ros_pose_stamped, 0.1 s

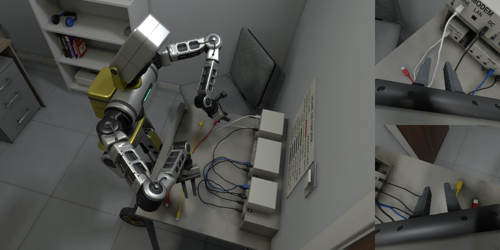R 378 -252 135, 35 -54 -77, -84 -55 0, 27. L 445 190 165, 56 36 -75, 53 -85 -1, 27. Base. Camera 493 -754 1285, -16 59 -79, 96 28 1
right_pose: {position: {x: 0.3776, y: -0.2521, z: 0.1354}, orientation: {x: 0.826, y: -0.447, z: 0.302, w: 0.162}}
right_gripper: {position: 0.0267}
left_pose: {position: {x: 0.4447, y: 0.1904, z: 0.1649}, orientation: {x: -0.899, y: -0.256, z: -0.341, w: 0.102}}
left_gripper: {position: 0.0267}
base: {forward: 0.0000, left: 0.0000, turn_left: 0.000}

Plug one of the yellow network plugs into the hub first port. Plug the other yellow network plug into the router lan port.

right_pose: {position: {x: 0.3667, y: -0.2650, z: 0.1229}, orientation: {x: 0.789, y: -0.510, z: 0.288, w: 0.185}}
left_pose: {position: {x: 0.4228, y: 0.1941, z: 0.1530}, orientation: {x: -0.875, y: -0.325, z: -0.335, w: 0.131}}
